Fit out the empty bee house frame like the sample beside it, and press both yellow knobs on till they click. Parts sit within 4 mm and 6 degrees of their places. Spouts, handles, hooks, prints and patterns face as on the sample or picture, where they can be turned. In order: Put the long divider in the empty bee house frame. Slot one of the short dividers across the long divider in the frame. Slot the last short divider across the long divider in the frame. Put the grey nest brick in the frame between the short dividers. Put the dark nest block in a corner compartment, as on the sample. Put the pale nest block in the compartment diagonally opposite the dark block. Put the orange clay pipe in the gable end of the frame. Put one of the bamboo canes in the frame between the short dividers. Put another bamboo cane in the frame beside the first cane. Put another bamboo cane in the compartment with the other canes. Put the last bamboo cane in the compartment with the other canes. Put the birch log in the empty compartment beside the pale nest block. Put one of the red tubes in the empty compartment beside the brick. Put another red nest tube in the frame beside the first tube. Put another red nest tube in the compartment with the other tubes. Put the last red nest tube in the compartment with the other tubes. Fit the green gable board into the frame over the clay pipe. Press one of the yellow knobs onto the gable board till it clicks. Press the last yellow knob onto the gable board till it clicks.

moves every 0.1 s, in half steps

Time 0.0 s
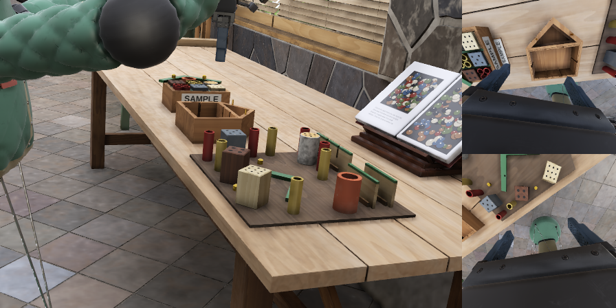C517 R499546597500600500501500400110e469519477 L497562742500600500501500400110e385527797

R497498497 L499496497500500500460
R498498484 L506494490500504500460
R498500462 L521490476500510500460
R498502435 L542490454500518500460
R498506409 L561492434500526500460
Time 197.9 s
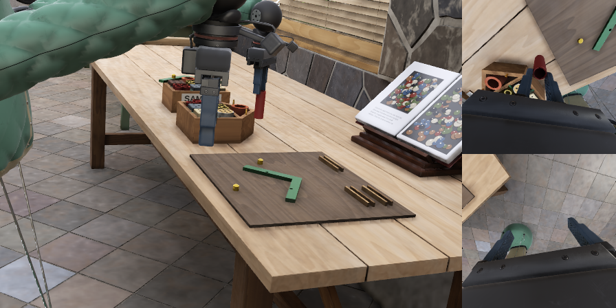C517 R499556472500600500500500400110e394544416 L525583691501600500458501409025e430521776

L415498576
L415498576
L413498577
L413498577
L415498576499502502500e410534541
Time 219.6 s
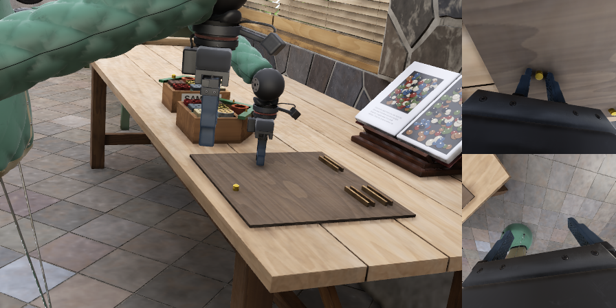C517 R499556472500600500500500400110e394544416 L531624652500600500500500400029e460531751

hold
L499496502500500500470
hold
hold
hold
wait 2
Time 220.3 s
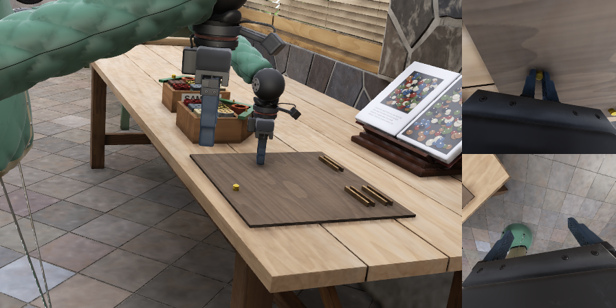C517 R499556472500600500500500400110e394544416 L531624652500600500500500400014e460531751

L497476503
L498452506
L496422516
L491408529e480466513
L487404549e465464529
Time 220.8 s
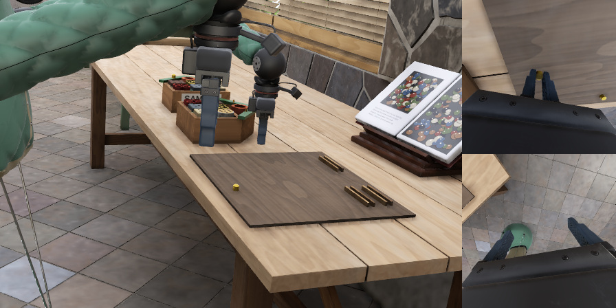C517 R499556472500600500501500400110e394544416 L530608656500600500500500400014e456525754

L483416569e456474538
L479438589e447490550
L477458601e443502555
L474478608e441512556
L474490612e436518558
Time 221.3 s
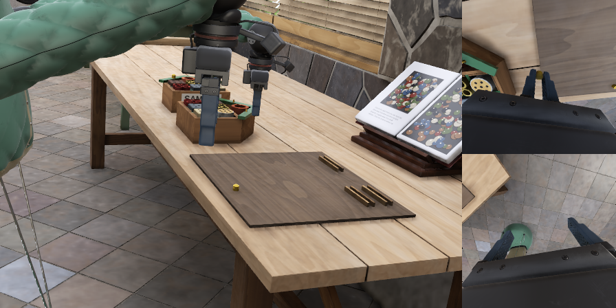C517 R499556472500600500500500400110e394543416 L525596680500600500500500400014e440522769

L472498612e434522556
L472496612e434520551
L475496611
L475498611
L474500612
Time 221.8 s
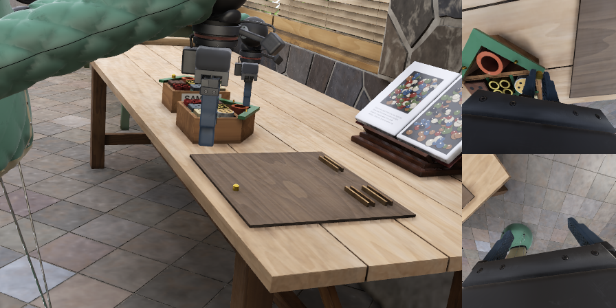C517 R499556472500600500500500400110e394544416 L518596708500600500500500400014e420528784

L474498612e436524537
L473498610e437522533
L474496608e441520528
L474500606
L477500594
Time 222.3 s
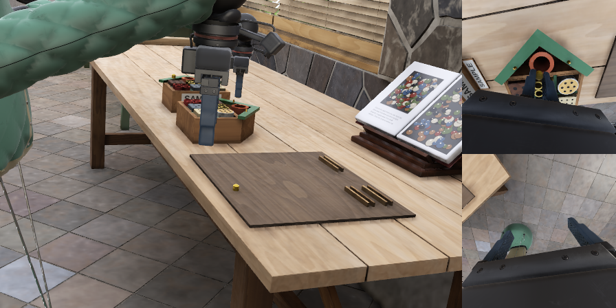C517 R499556472500600500500500400110e394544416 L512596736500600499500499400014e401535794

L482502577
L486506557503502499500
L490510535
L494510519
L496506509
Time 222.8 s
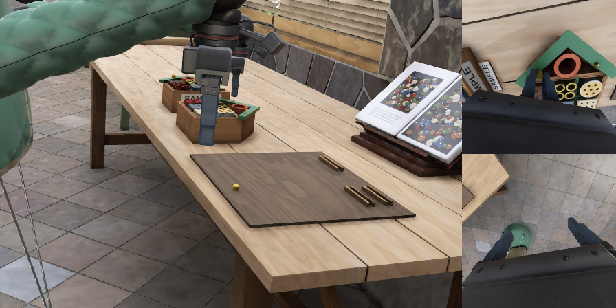C517 R499556472500600500500500400110e395544416 L509599747501600500499500400014e393539797

hold
hold
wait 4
L499498497
hold
hold
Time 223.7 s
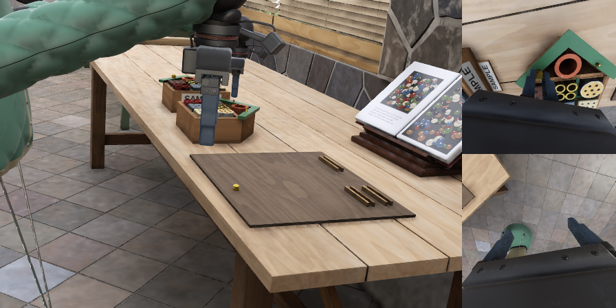C517 R499556472500600500500500400110e395544416 L509599747501600501499501400014e393540797

hold
L498500499
L498506499
L497508501
L497510501
L498510499
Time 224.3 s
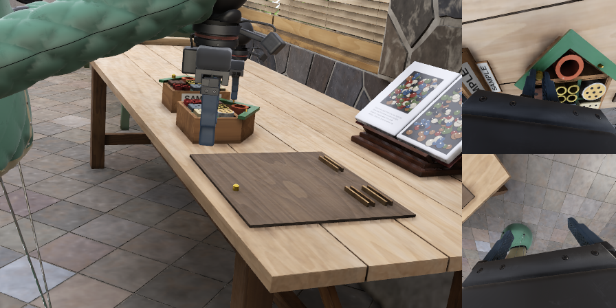C517 R499556472500600500500500400110e395544416 L509602747500600501499501400014e393540797

L498510499
L498508499
L498508499e515494495
L496510499e515494495
L496514499499500502500e512498496
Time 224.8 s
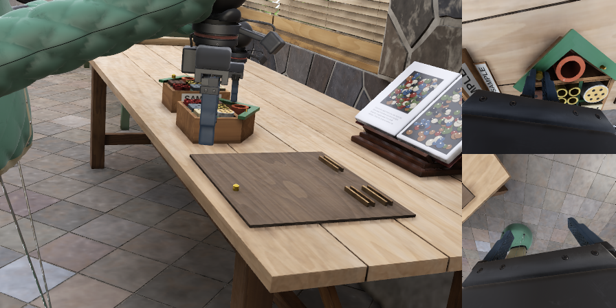C517 R499556472500600500500500400110e394543416 L509603747501600501499501400014e393540797

L497520501e512500496
L497522501
L497524501
hold
hold
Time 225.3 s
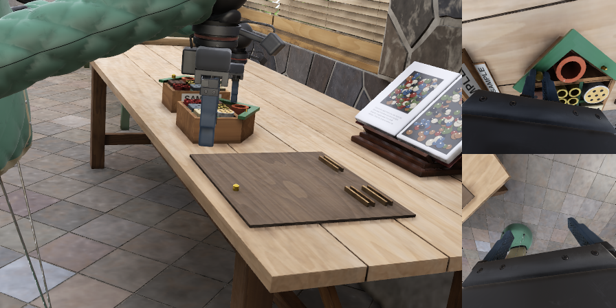C517 R499556472500600500500500400110e395543416 L509604747500600501499501400014e393539797

hold
L496512500
L496504500
L496500500
L497494501
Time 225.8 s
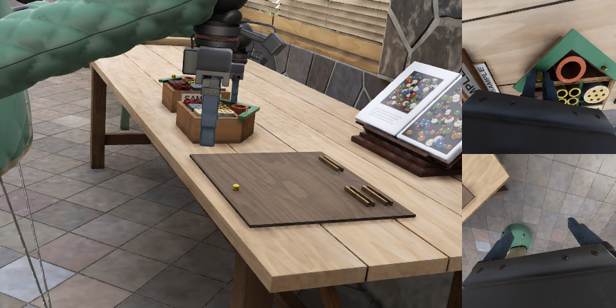C517 R499556472500600500500500400110e395544416 L509604747500600500499500400014e393540797

hold
hold
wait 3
L498498499
L498498499500500500510
L498498499500500500507
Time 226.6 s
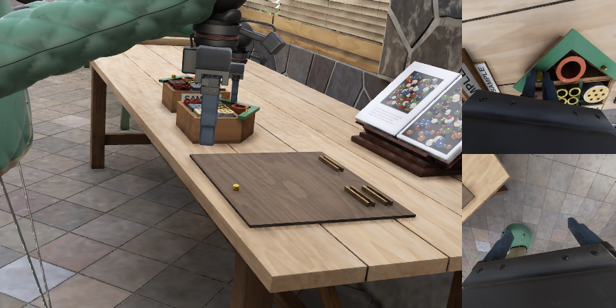C517 R499556472500600500500500400110e394543416 L509603747500600500499500400015e393540797

hold
hold
hold
L497488501
L497478501
L498476499
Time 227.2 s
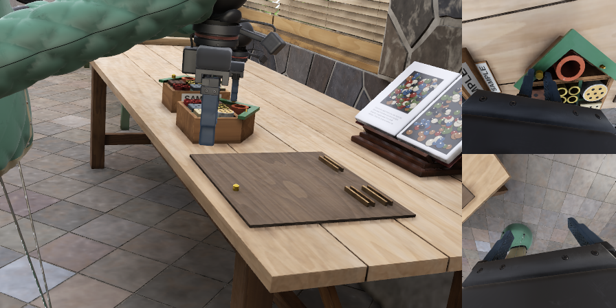C517 R499556472500600500500500400110e394543416 L509602747500600500499500400021e393539797

L498480499
L498488499
hold
hold
L497498501500500500479
hold
